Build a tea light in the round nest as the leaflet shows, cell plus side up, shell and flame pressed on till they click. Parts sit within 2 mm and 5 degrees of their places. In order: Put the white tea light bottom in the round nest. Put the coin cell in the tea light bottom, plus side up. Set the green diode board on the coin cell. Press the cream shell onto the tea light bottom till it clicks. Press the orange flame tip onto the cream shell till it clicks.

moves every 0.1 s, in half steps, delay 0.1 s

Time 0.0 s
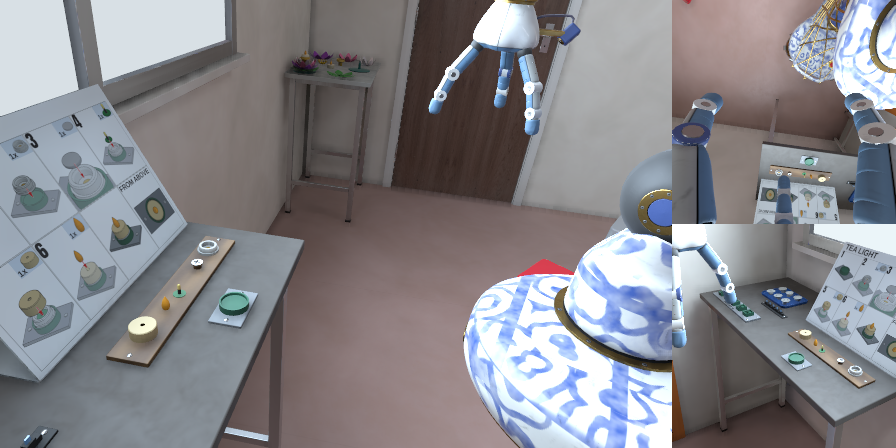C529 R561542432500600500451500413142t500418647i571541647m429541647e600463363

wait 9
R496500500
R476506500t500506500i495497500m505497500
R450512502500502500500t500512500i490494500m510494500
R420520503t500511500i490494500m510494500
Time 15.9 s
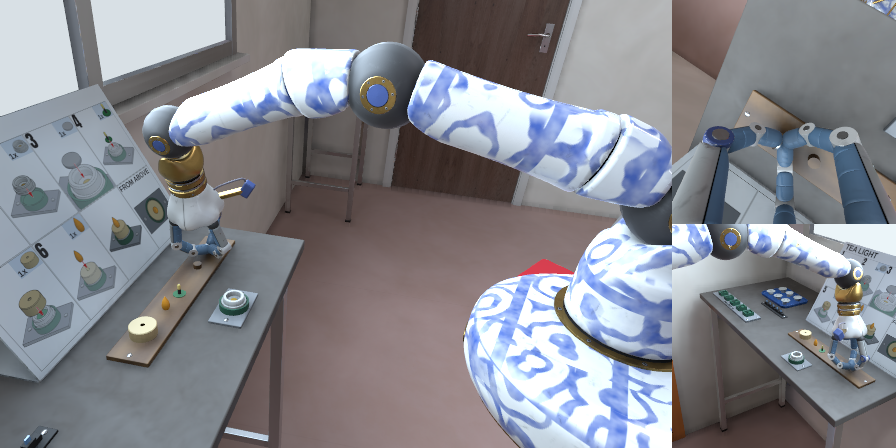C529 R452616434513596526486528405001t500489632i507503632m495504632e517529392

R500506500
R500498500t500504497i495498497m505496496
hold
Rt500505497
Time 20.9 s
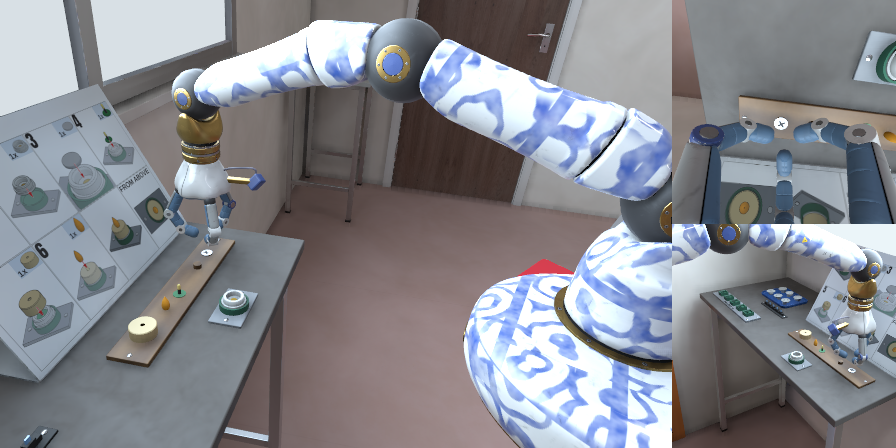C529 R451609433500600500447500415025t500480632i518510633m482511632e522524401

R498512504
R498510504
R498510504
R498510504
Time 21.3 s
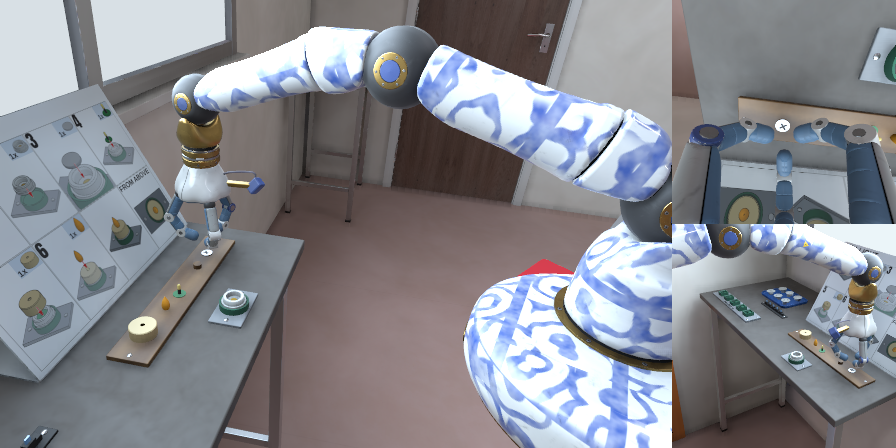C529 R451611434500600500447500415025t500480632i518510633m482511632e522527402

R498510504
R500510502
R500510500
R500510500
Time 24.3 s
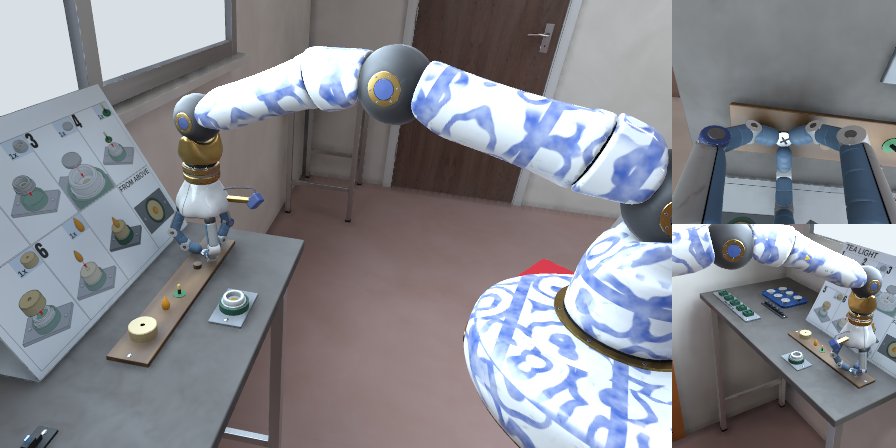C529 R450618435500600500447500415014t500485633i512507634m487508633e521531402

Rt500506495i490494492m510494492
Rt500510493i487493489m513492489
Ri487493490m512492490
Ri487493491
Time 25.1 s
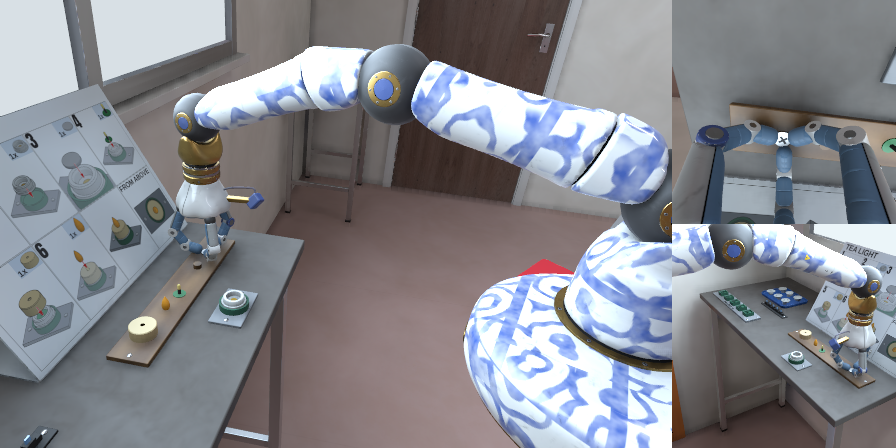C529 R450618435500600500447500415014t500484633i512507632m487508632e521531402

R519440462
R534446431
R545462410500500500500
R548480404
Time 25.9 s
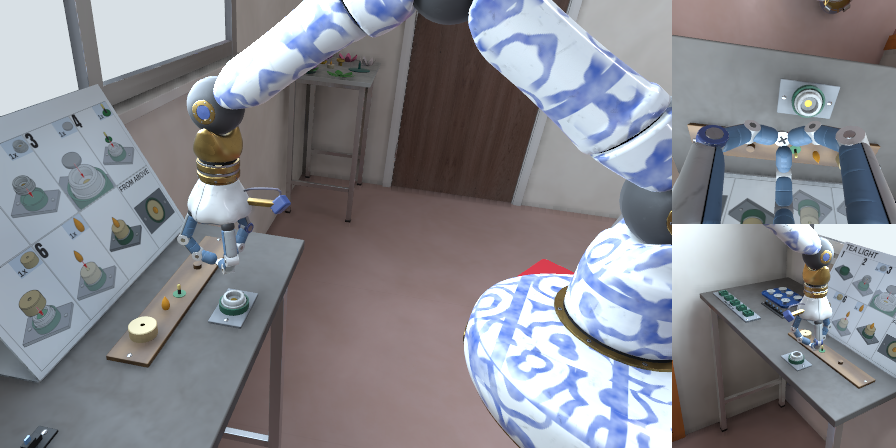C529 R464606406500600501447500415013t500484633i511507633m487507632e530498388

R510506479
hold
hold
hold
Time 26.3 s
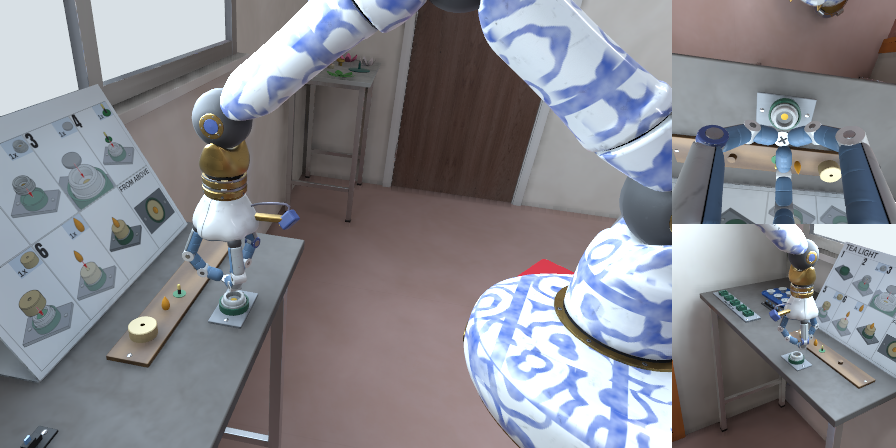C529 R467607400500600500447500415013t500484633i511507633m487507632e531496385

R508514497
R514528495
R510530497t500511492i489492491
R504526500
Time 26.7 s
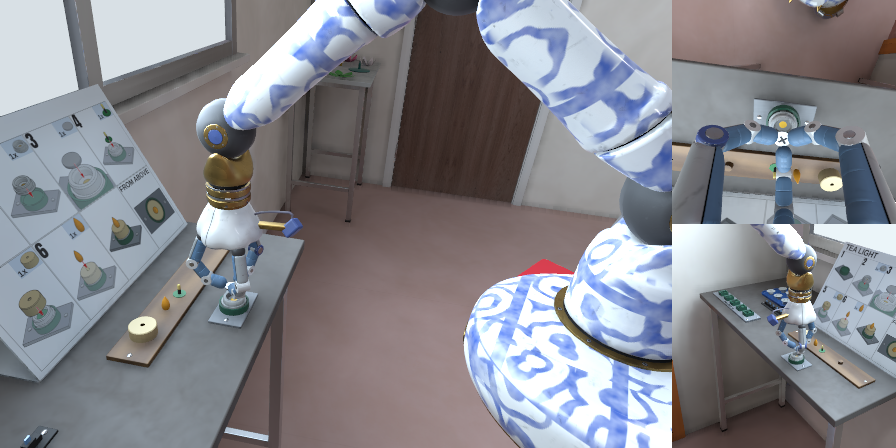C529 R469612399500600500447500415013t500484633i511507633m487507632e530497386

R502518500
R500510500
R500504500
hold
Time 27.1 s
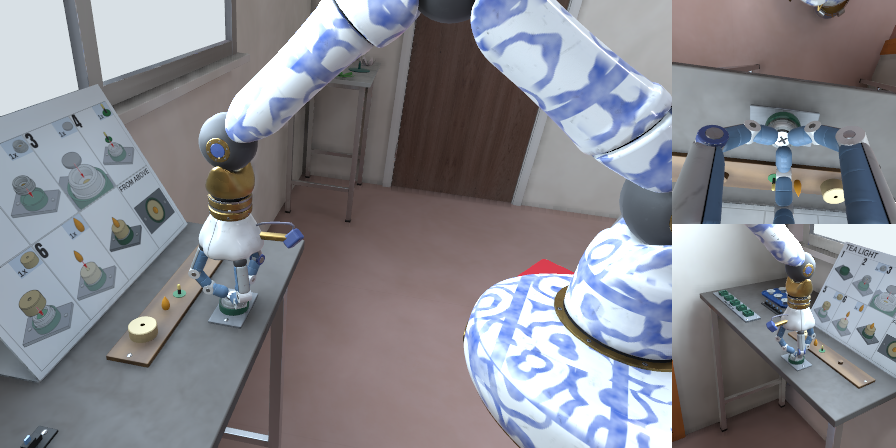C529 R469614399500600500447500415013t500484633i512507633m487507632e529499386

hold
Rt500506496i495495496m506495496
Rt500500501i499500500m501500500
Rt500499500i501500500m499500500
Rt500498500i502501500m498501500
Rt500497500i503502500m497501500
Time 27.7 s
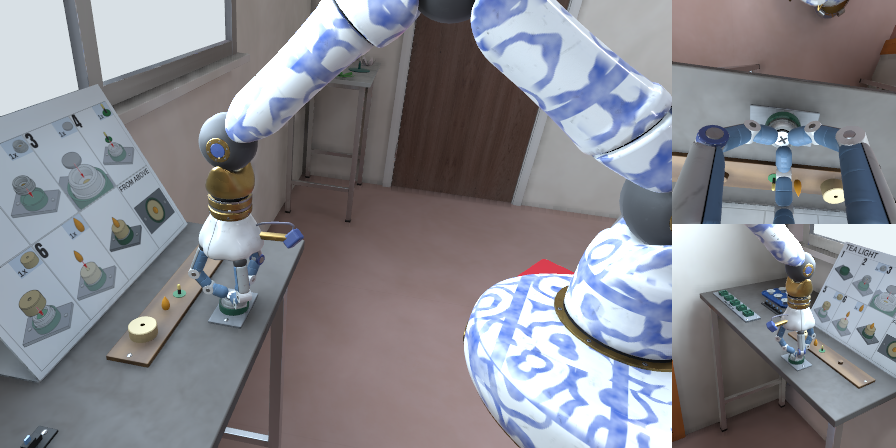C529 R469614399500600500447500415014t500484633i512507633m487507633e529499386

Rt500496500i503502500m497502500
Rt500495500i504502500m497502500
Ri502501500
Rt500497500
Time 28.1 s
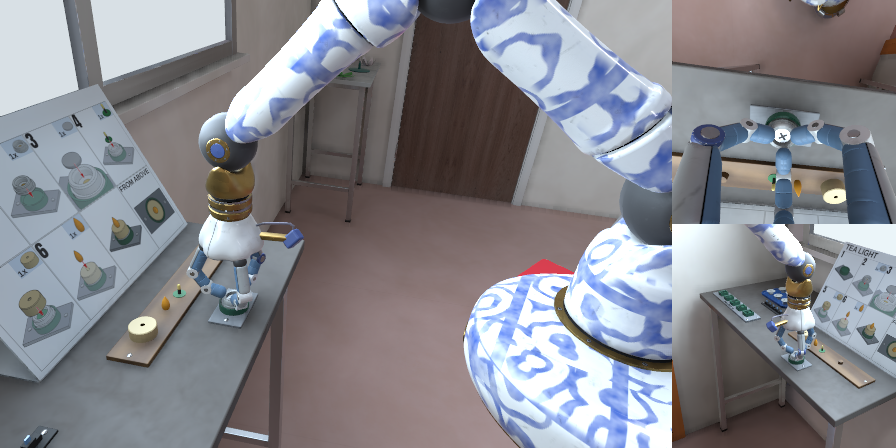C529 R469614399500600500447500415021t500480633i515509632m484509633e529499386

hold
R496490500t500501500
R490472503
R472464506t500502500i502501500
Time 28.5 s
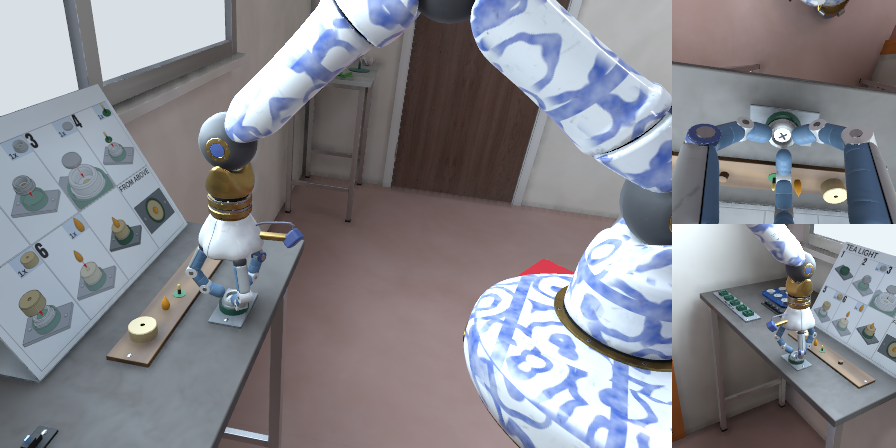C529 R468614399500600500447500415024t500477633i516509632m483510633e529499386

R441464511t500502500
R421478515
R417496515
R431508512
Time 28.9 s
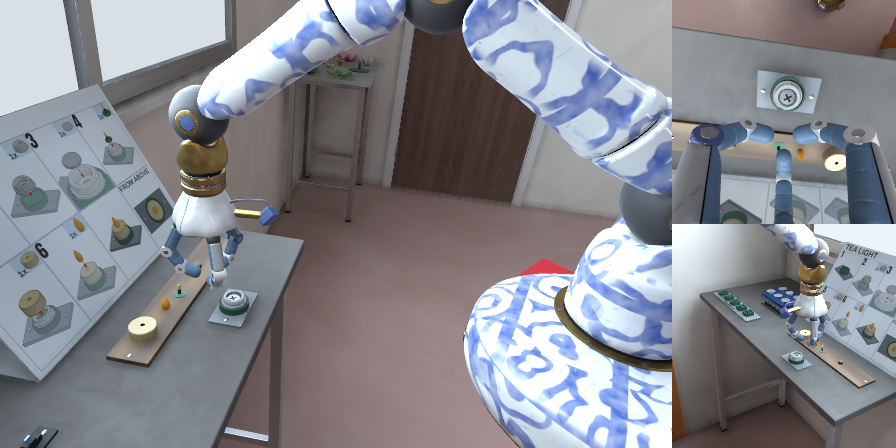C529 R457607402501600500447500415024t500480633i517510632m483510633e526503386

R454514508
R474510506
R490504503
hold
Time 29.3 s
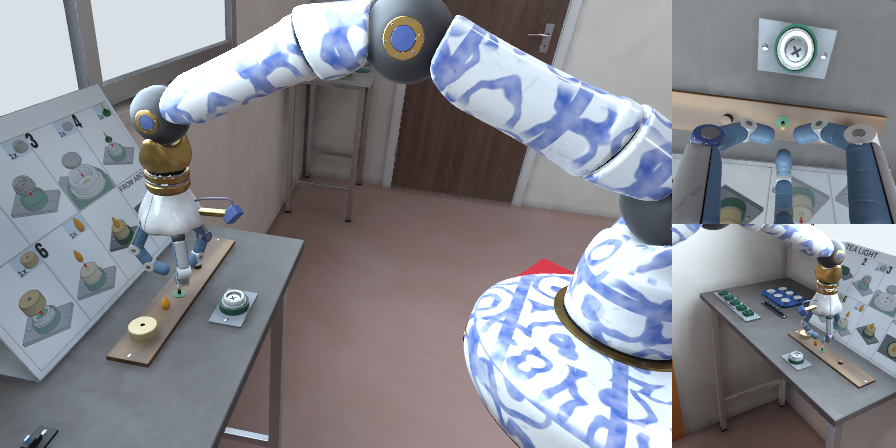C529 R446609404501600500447500415024t500480633i517510633m483510633e520516387

hold
hold
R502522502
R502540502
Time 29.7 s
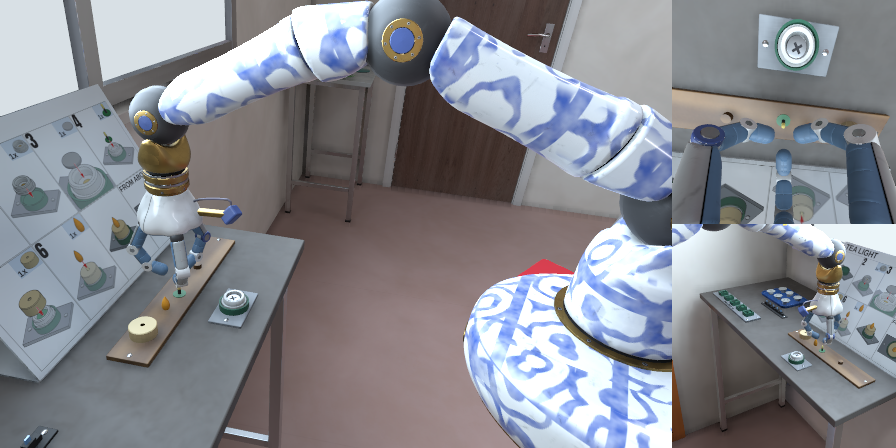C529 R446609404500600500447500415024t500480633i517510633m483510633e519516387

R502540502
R502528500
R500514500
hold
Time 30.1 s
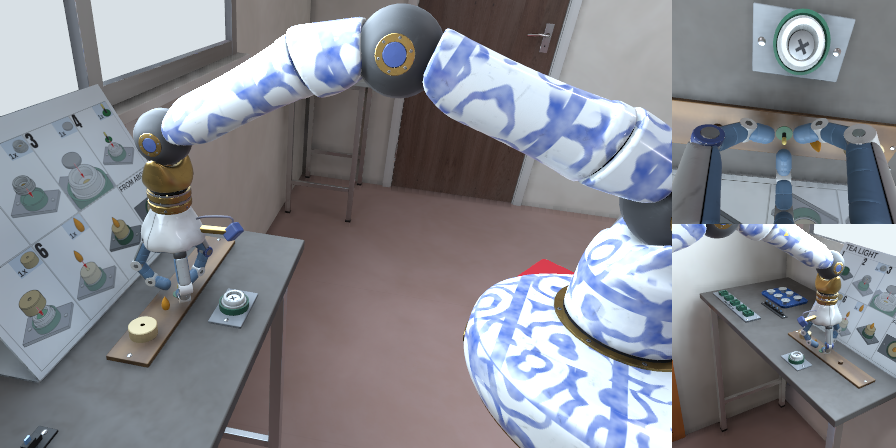C529 R447616404500600500447500415024t500480633i517510633m483510633e518519388

hold
hold
Rt500505500i496498500m504498500
hold
Rt500505500i496498500m504498500
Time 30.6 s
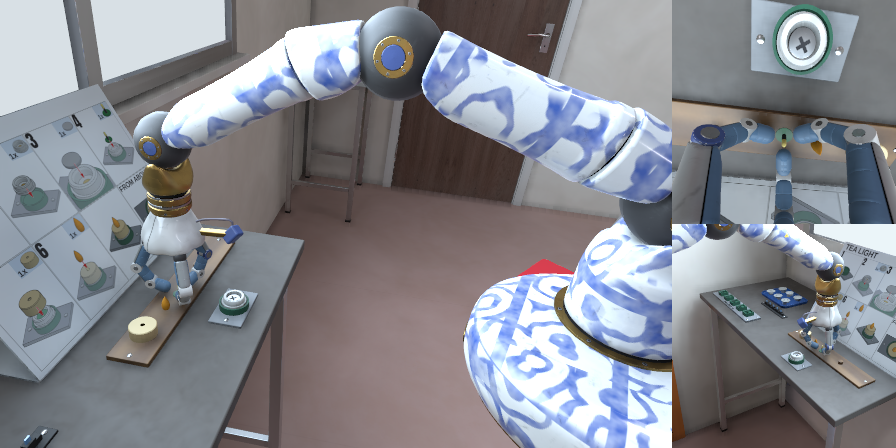C529 R447617404500600500447500415020t500482633i516509633m484509633e518520388

Rt500504500i496497500m505498500
Rt500504500i496497500m504498500
Rt500504500i496497500m504497500
Rt500504500i495498500m504497500
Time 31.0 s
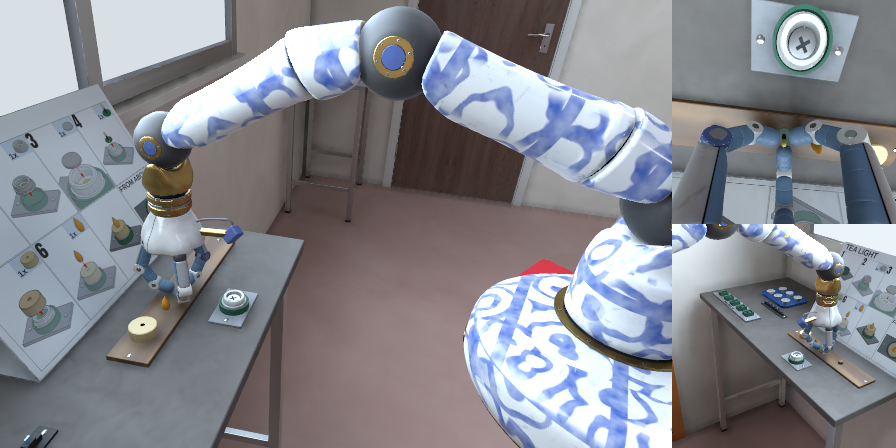C529 R447617404500600500447500415010t500487633i512506633m489507633e518520388

Rt500504500i495498500m504497500
Rt500505500i495498500m505498500
Rt500500499i499499499m502499499
Rt500502498i496498496m504498496
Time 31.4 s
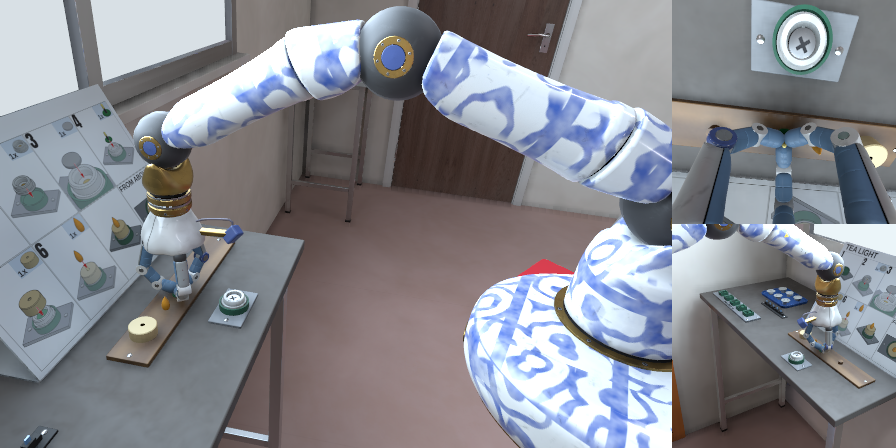C529 R447617404500600500447500415002t500491633i508505634m492504634e518520388

Rt500504496i494496494m507496494
R502488500t500505496i493496494m507496494
R502468500
R518450497t500504497
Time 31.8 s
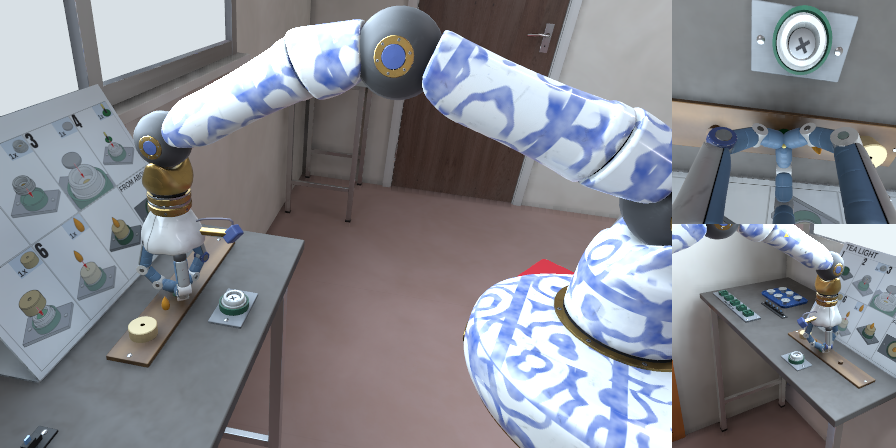C529 R447616404500600500447500415001t500492632i507504632m493504632e519519388

R544442492
R567450488
R583476485498500500500
R575498486
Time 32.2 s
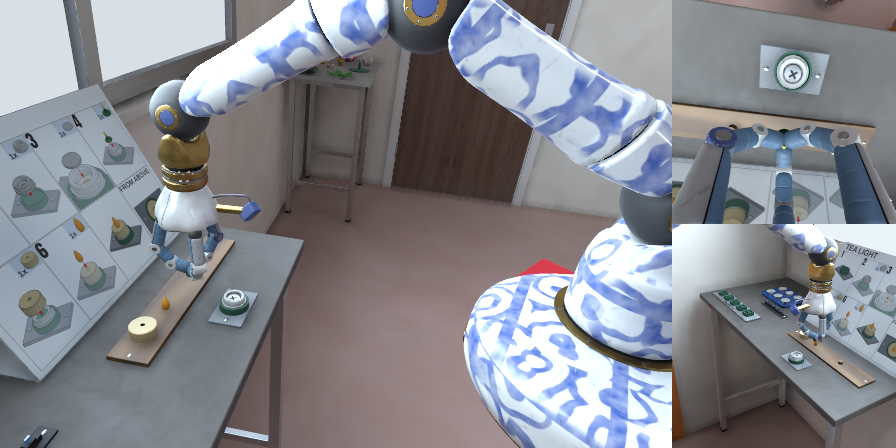C529 R457605402499600500447500415000t500492632i507504632m493504632e528500387

R551508492
R528508496e507486491
hold
hold
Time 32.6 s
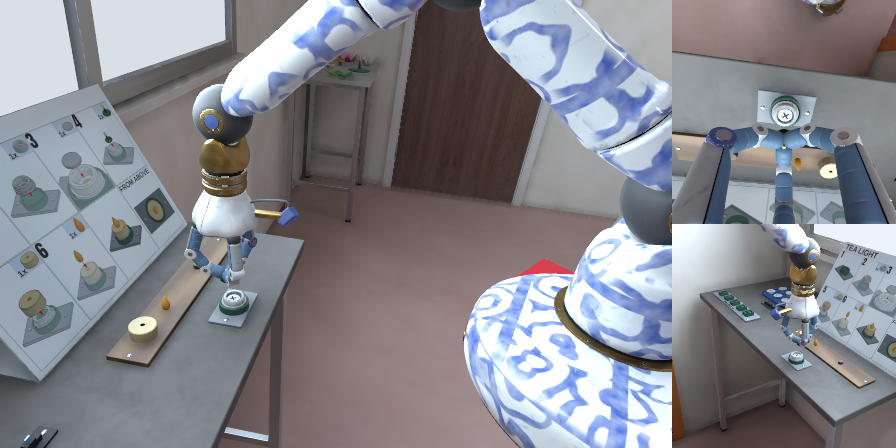C529 R467606400499600500447499415000t500492632i507504632m493504632e531495386

R500500500
hold
R504508500
R510522499
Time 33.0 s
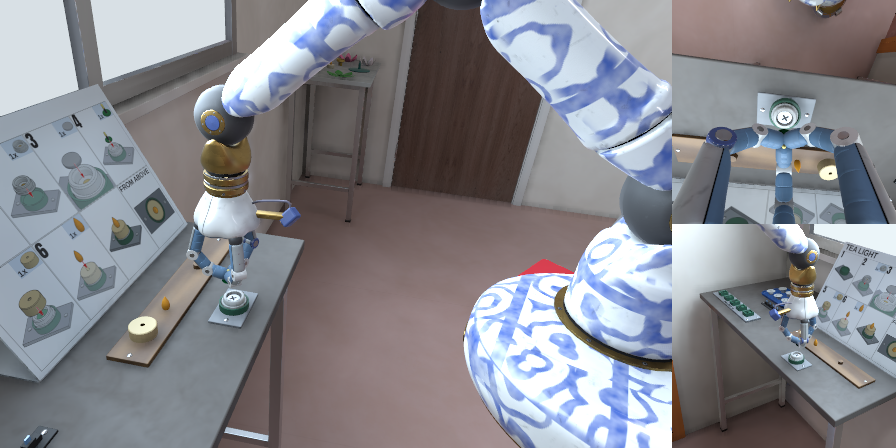C529 R467606400500600500447499415000t500492632i507504632m493504632e531495386

R512530499
R508528499
R502522500
R500516500
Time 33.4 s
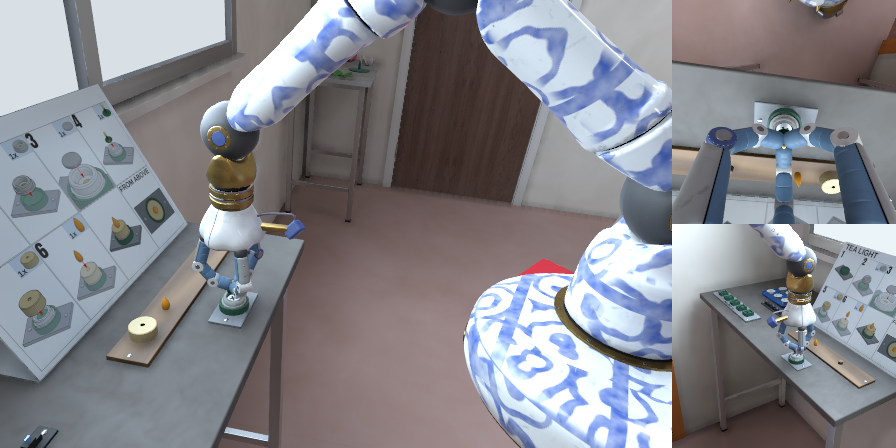C529 R469612400500600499447499415000t500492632i507504632m493504632e530498386

R500508500
hold
R500500500
hold
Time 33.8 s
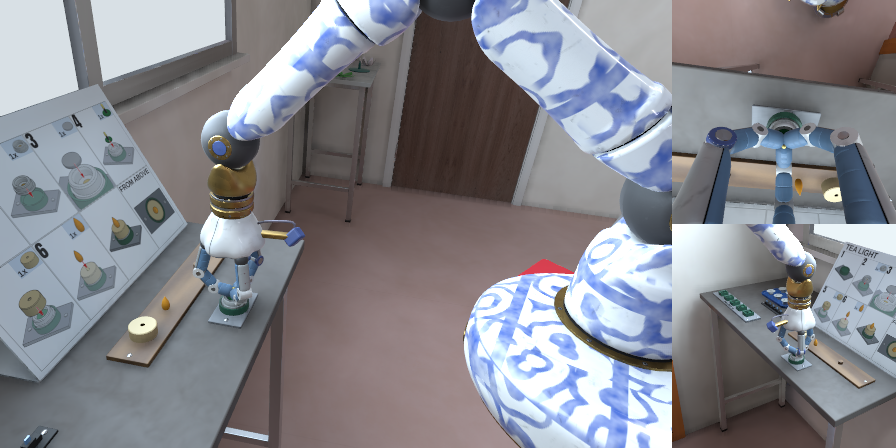C529 R469614400500600500447500415000t500492632i507504632m493504632e529498386

hold
R500498500500504500500t500502499i497498498m503498498
R500498500500506500500t500499500i499500500m501500500
R500498500500506500500i501500500m499500500
R500494500500506500500t500498500i501501500m499501500
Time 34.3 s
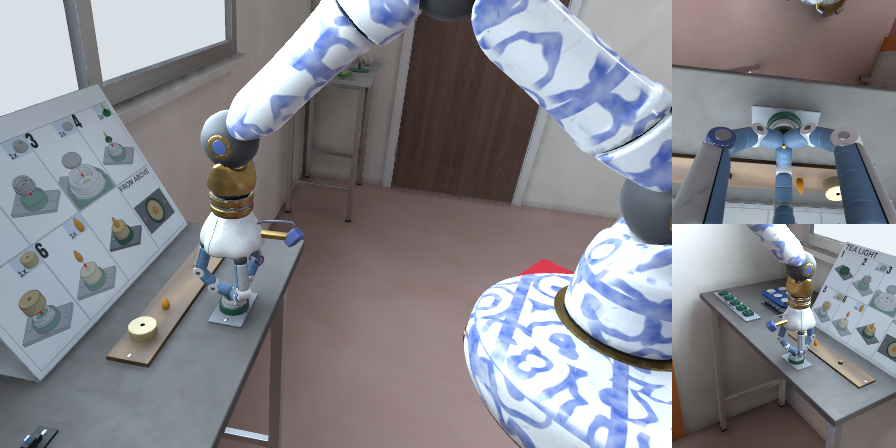C529 R469614400500600500444500417002t500490632i508504633m492504633e529498386

R496478498t500498499i502501499m498501499
R487466493t500497499i502502499m498502499
R464466473500498500500t500492500i507505500m492505500
R438476455t500487502i512507501m488507501
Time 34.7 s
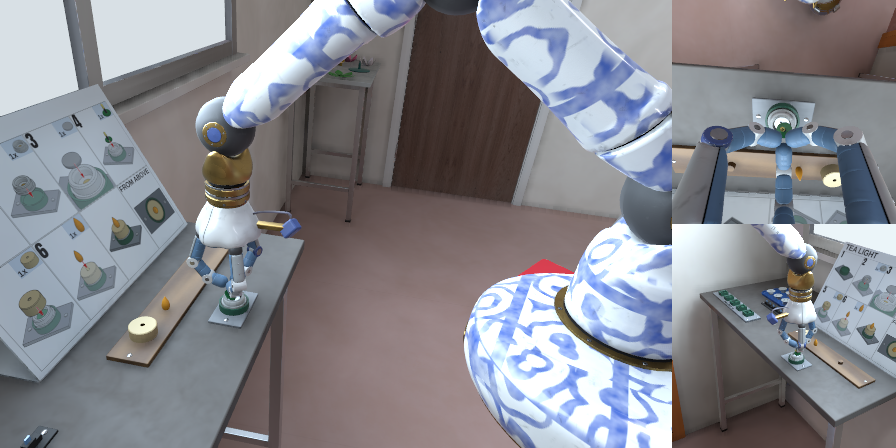C529 R467609399500600500443499418007t500488631i510506632m490506632e530497385

R423488446500496500500t500483501i515509501m485509501
R421498446500496500500t500487501i512507501m488507501
R423506446500496500500m492504500
R432512452i504502500
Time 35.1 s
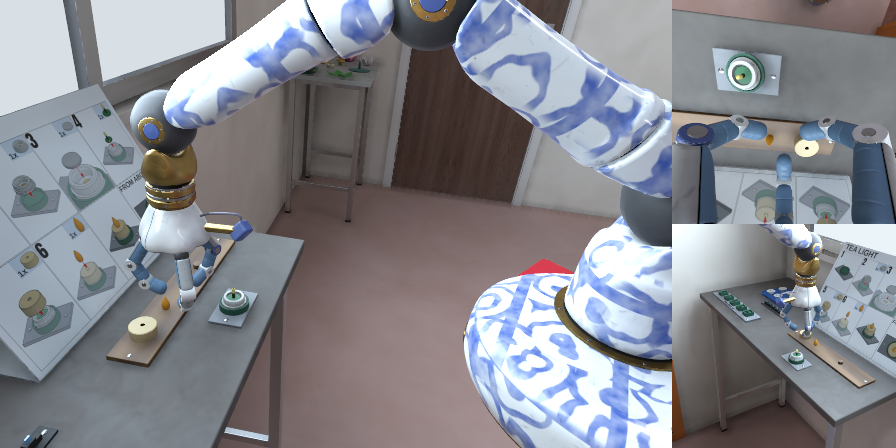C529 R449607386501600500445500416044t500469633i526515633m474515633e521509378

R449512464500498502500t500499500
R470510478
R487506489500498502500
hold
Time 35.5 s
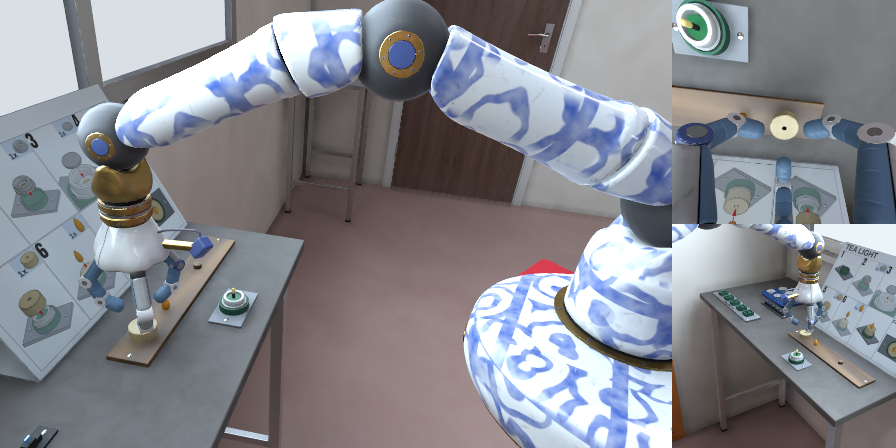C529 R441609381501600500446500416047t500468633i527516633m473515633e517517375

hold
hold
R500520502
R500540504
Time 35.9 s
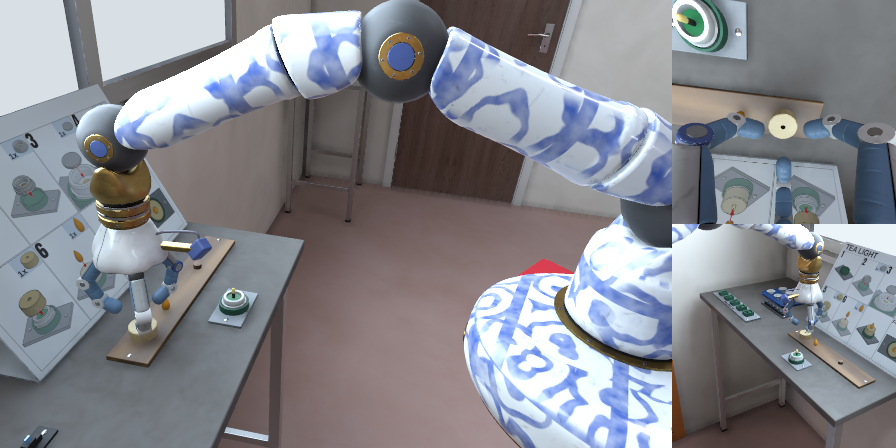C529 R441609380500600500447500415047t500468633i527516633m473515633e517517375

R500540502
R500528500
R500514500
hold
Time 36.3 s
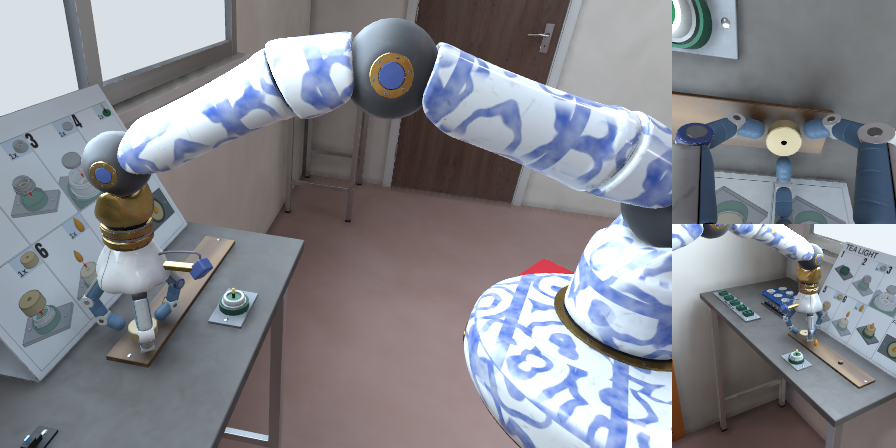C529 R441617381500600500447500415047t500468633i527516633m473515633e515522375

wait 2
Rt500505500i495497500m505497500
Rt500510500i490494500m510495500
Rt500510500i489494500m511494500
Rt500512500i489494500m511494500
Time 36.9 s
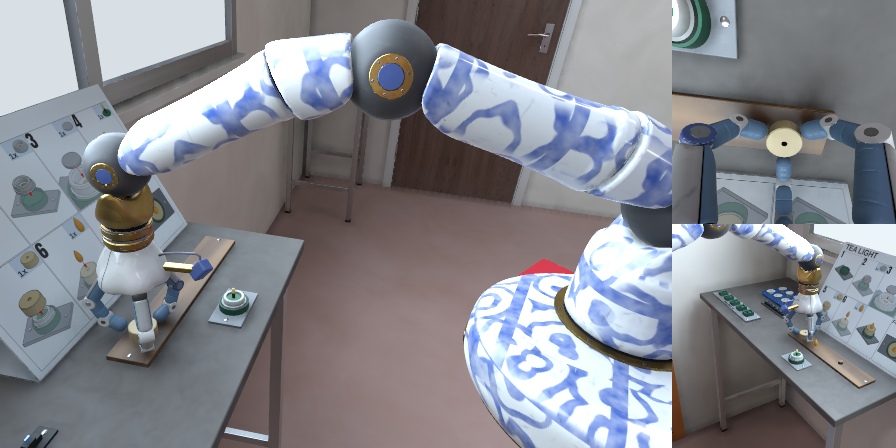C529 R441617381500600500447500415034t500475633i522513633m478512633e515522375

R502500500t500502497i495497496m504497496
Rt500508492i487493489m513493489
Rt500514488i480488482m520488482
Rt500516490i480488484m521489484
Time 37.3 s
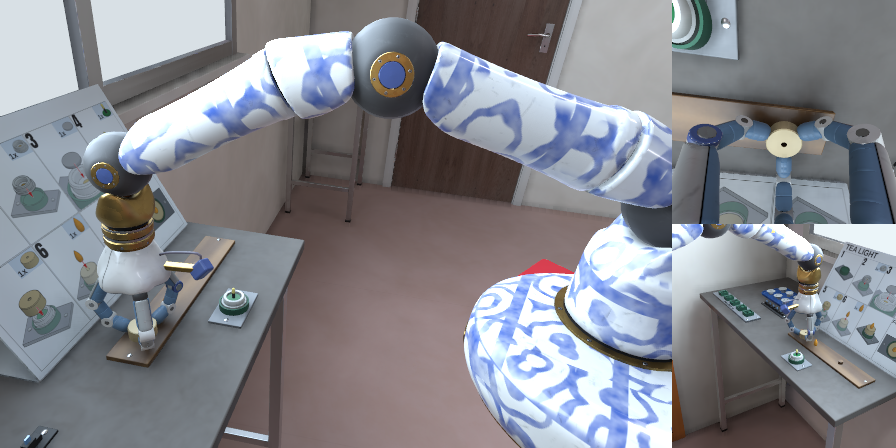C529 R441617381500600500447500415032t500475633i521512633m479512633e515522375

R500488500m520489486
R500468502
R513450511t500515491
R534442527
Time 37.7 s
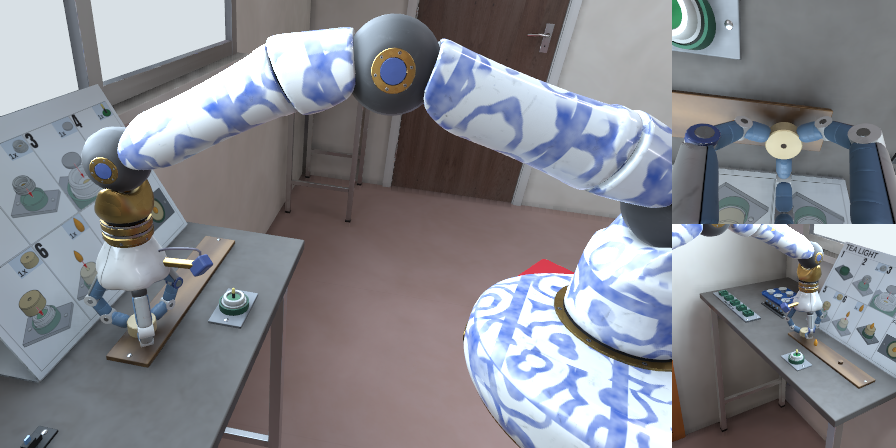C529 R441614381500600500447500415032t500476632i521512632m480512632e516520375

R556448544
R569466556
R573486560
R571500556
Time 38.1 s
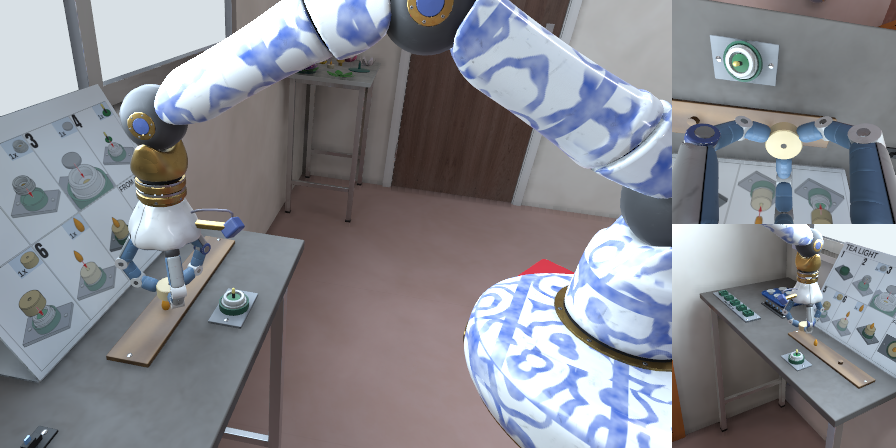C529 R452604389499600500447499415032t500476632i521512632m480512632e524504380

R558508547
R539510531
R522508518
hold
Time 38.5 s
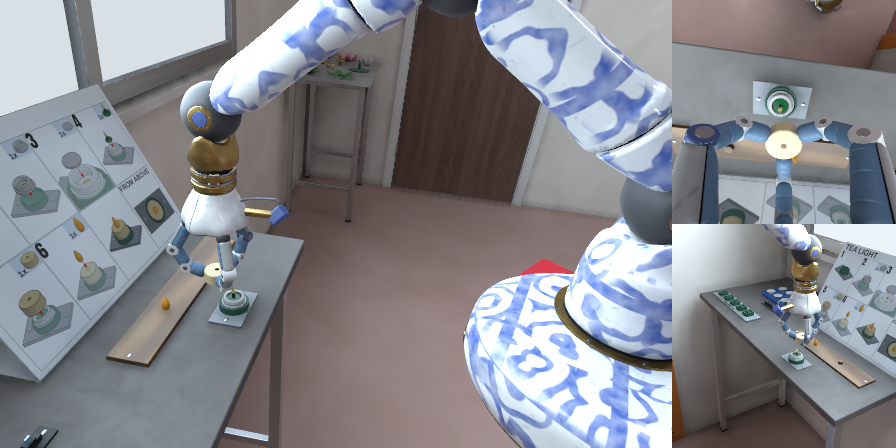C529 R464605399499600500447499415032t500476632i521512632m480512632e530497386

hold
hold
R514512499
R526526500
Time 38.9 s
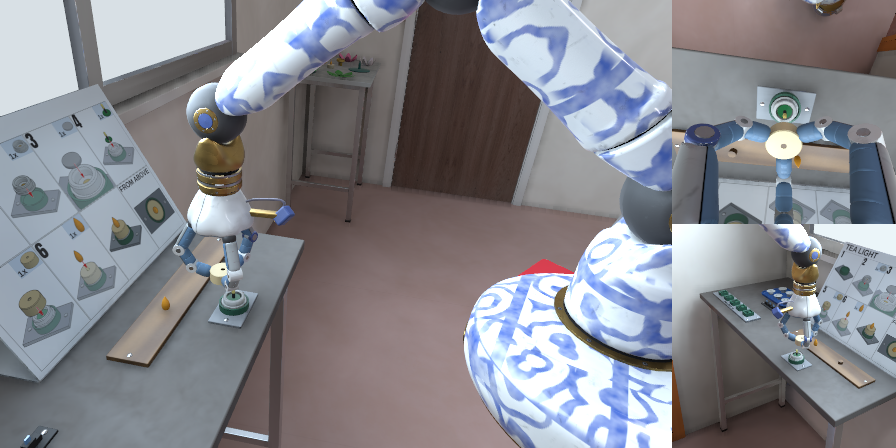C529 R465606400500600500447500415032t500476632i521512632m480512632e530497386

R522534500
R510536501
R504530500
R502520500
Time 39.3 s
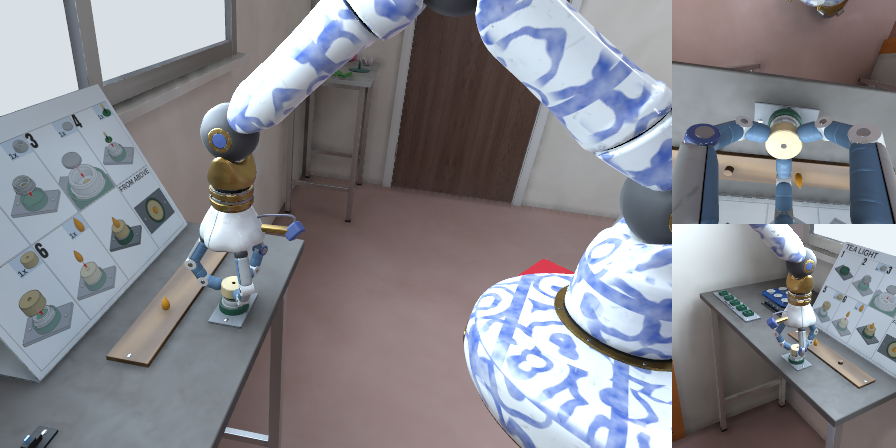C529 R469613400500600500447500415032t500476632i521512632m480512632e530498387

R500516500
R500514502
R500516500
R500520500
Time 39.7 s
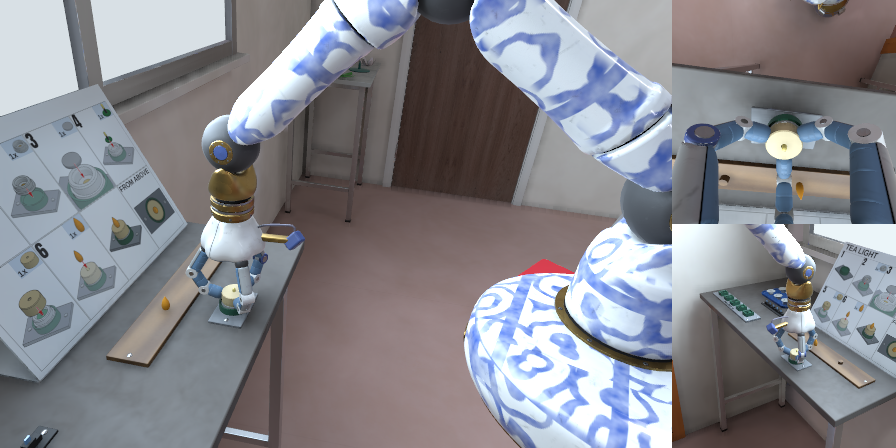C529 R469615400500600500447500415032t500476632i521512632m480512632e529499387

R502524502
R502528502
R502532502
R502534500
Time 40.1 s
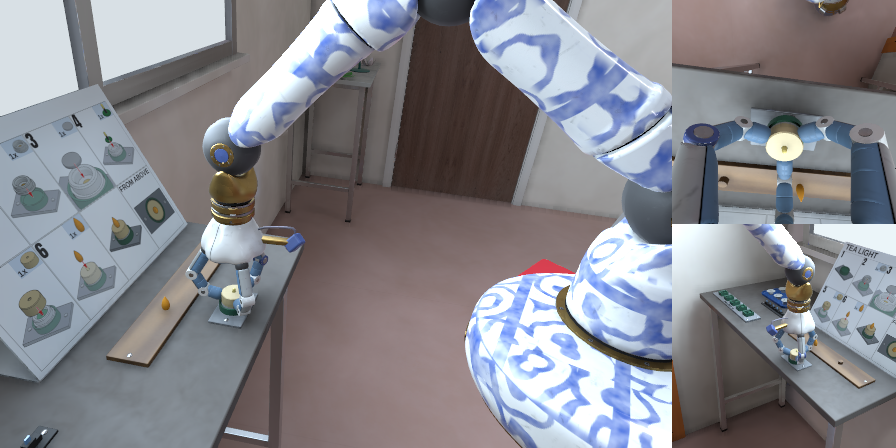C529 R469616400499600500447500415032t500476630i521512631m480513630e528500387

R502532500
Rt500514494i480488488
R502522500
R502514500
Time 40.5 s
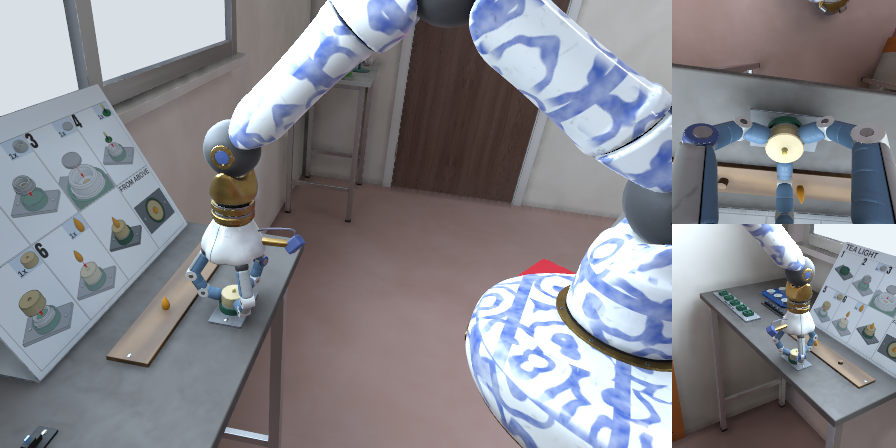C529 R469617400499600500447500415032t500476630i522512630m480513630e528500387

R502504500
R502498500e499498492
R502498502
hold
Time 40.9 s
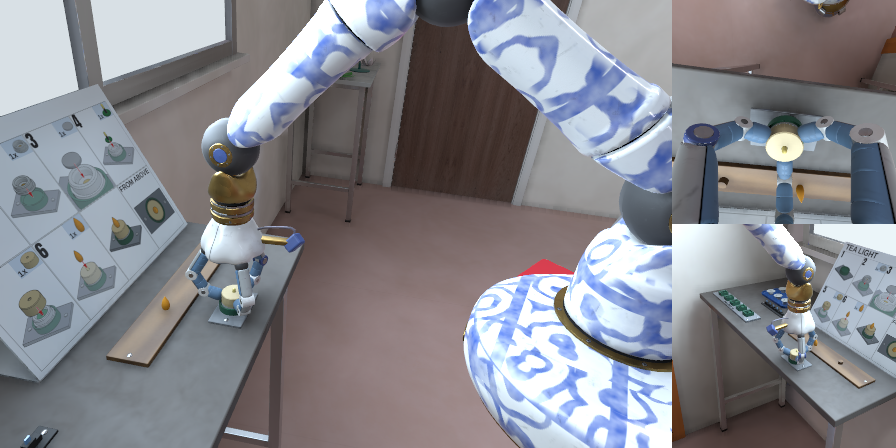C529 R469616400500600500447500415032t500476631i521512631m480513631e528500386

R500500502
hold
Rt500512494i483491490m516490489
Rt500505498i493496497m507496497
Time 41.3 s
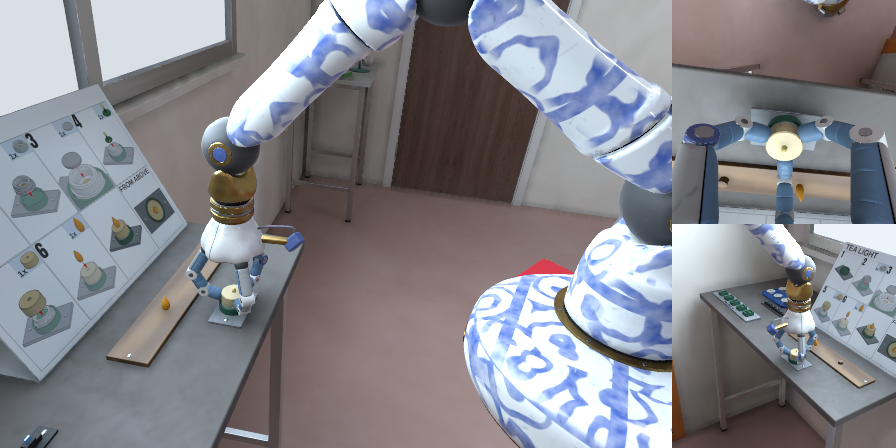C529 R469616400500600500447500415032t500476631i521512631m480513631e528499386

Rt500499500i499500500m500500501
Ri501500500m499500500
Rt500498500i501501500m498501500
Rt500498500i501501500
Rt500498500
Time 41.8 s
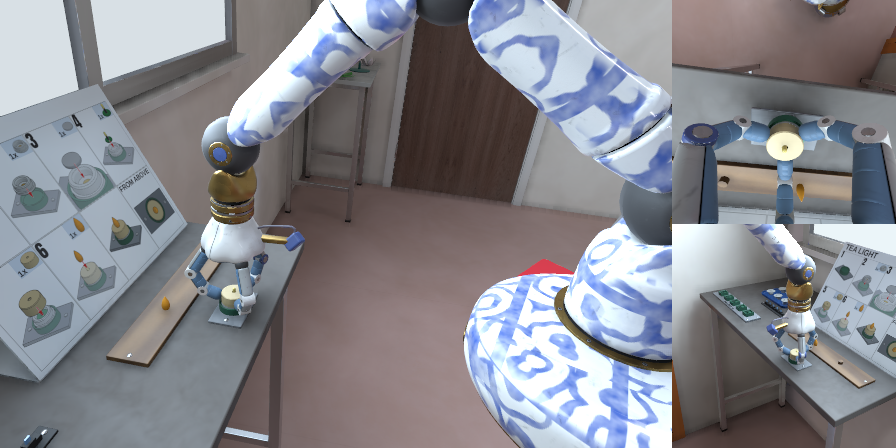C529 R469616400500600500447500415036t500474631i523513632m478514632e528499386

Rm499500500
R500498500i501500500
R498480498i501500499
R490460497
R459454491i499500500
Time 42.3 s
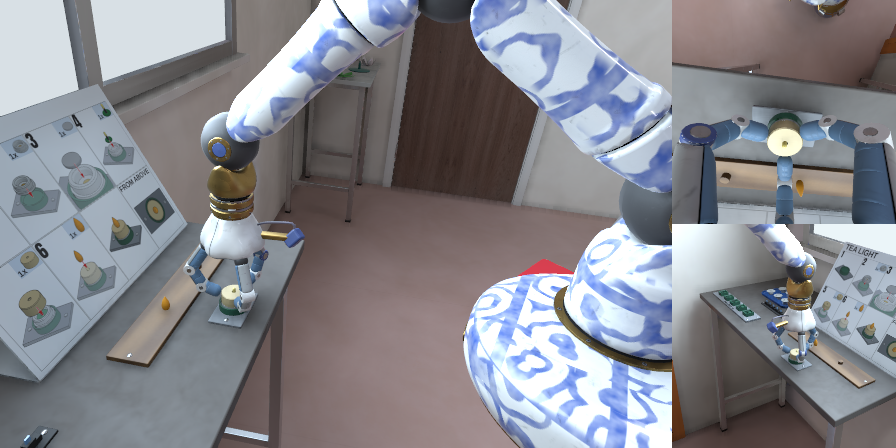C529 R469613400500600500447500415039t500473631i524513631m477514632e529499386

R424462484t500499501i500500501
R408482480m499500500
R410502481i501501501m499500501
R431512486
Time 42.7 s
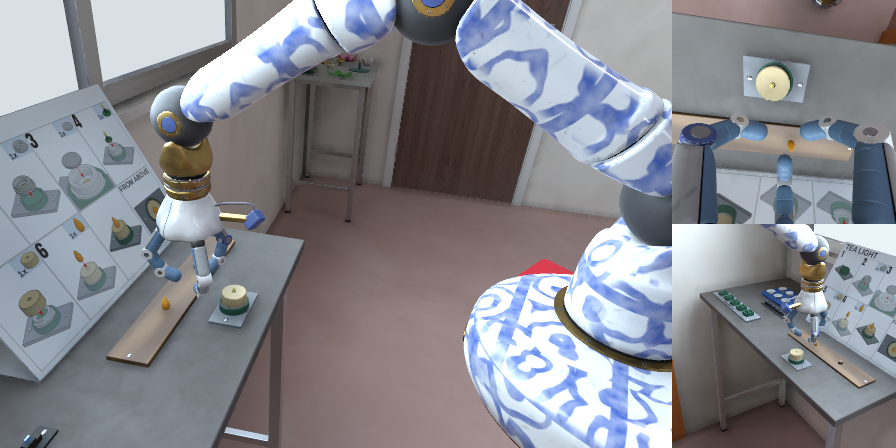C529 R451607396501600500447500415040t500472632i524514632m476514632e522508383

R455514490
R479508494
hold
hold
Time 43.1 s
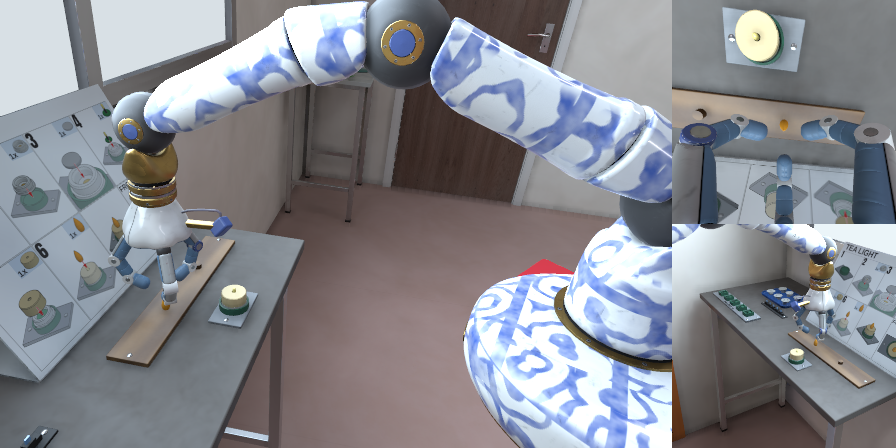C529 R445609395500600500447500415040t500472632i525514632m476515633e519515382

R500500502
hold
R500502500
R500520500
R498540500
